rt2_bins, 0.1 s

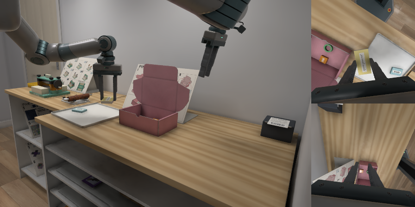R 741 -228 277, -2 21 -98, -99 -11 0, 37. L 549 179 123, 3 4 -100, -70 72 1, 51. Base. Camera -37 -671 375, 71 65 -26, 68 -73 4

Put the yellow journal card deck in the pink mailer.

0 128 128 128 128 128 128 181 138 118 128 127 128 113 173 128 128 128
